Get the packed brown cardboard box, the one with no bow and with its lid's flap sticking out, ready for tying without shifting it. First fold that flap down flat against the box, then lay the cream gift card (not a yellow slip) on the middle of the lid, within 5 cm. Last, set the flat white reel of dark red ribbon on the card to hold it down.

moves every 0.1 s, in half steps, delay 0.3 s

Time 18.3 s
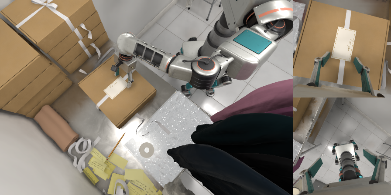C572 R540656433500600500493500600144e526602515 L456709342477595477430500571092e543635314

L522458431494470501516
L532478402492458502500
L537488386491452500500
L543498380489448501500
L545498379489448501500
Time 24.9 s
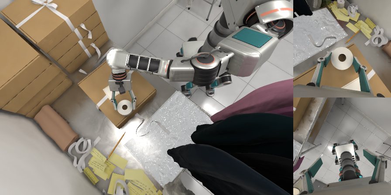C572 R540656432500600500493500600144e526602515 L459700306498584446400500504079e540631318

L453510595501530502500
L467516568503520501500
L478524542503512501500
L487528520
L495532509500502500500
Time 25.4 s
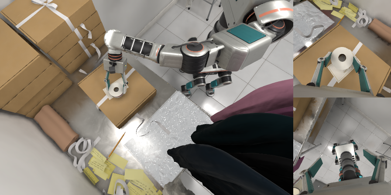C572 R540656433500600500493500600144e526602515 L448702329486585448404501526079e534634330

L499522503
L501512502
hold
hold
hold
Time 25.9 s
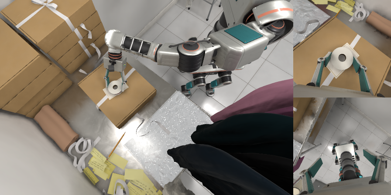C572 R540656433500600500493500600144e526602515 L446708332485585449404501528079e532637332

hold
hold
hold
hold
hold
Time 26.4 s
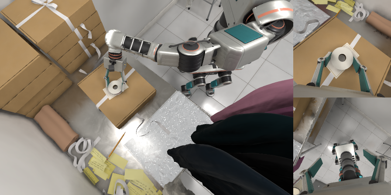C572 R540656433500600500493500600144e526602515 L446708332485585449404500528079e532637332

hold
hold
hold
L499502498500500500529
hold
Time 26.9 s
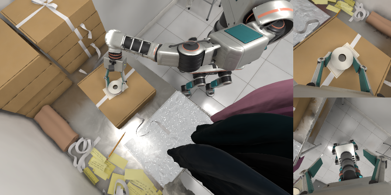C572 R540656433500600500493500600144e526602515 L446708332485585449404500528079e532637332

hold
L500498500
L500496500
L500478500
L501456502
